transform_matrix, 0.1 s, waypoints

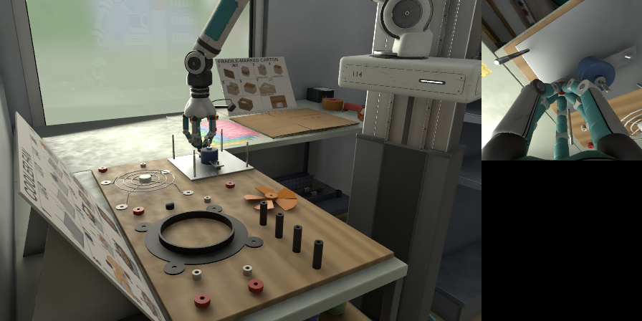R 341 -477 887, 0 0 -100, 99 -12 0, 12, tips 0 -14 147, 14 -5 147, 8 11 147, -9 12 147, -13 -5 147. Base. Camera 1072 445 1243, -66 -67 -33, -71 70 1
matrix: 0.118 0.993 0.003 0.341 0.993 -0.118 0.003 -0.477 0.003 0.003 -1.000 0.887; gripper: 0.012; thumb: 0.000 -0.014 0.147; index: 0.014 -0.005 0.147; middle: 0.008 0.011 0.147; ring: -0.009 0.012 0.147; little: -0.013 -0.005 0.147
base: 0.000 0.000 0.000

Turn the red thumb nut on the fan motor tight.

matrix: -0.157 0.988 0.004 0.340 0.988 0.157 0.001 -0.476 0.000 0.004 -1.000 0.887; gripper: 0.013; thumb: 0.000 -0.014 0.146; index: 0.014 -0.005 0.146; ring: -0.009 0.012 0.146; little: -0.014 -0.005 0.147
